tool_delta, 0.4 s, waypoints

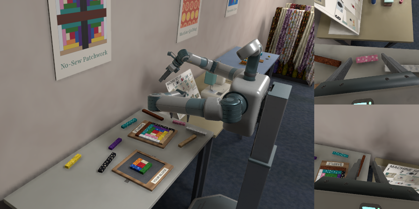R 93 794 1957, -50 82 28, 49 0 87, 45. L 240 1053 1843, 13 91 39, 94 1 -34, 114. Base. Camera 1106, 3 46 89, 100 -7 0

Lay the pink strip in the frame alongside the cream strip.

R500500500500500500500 L487498521499499499500 B500500500
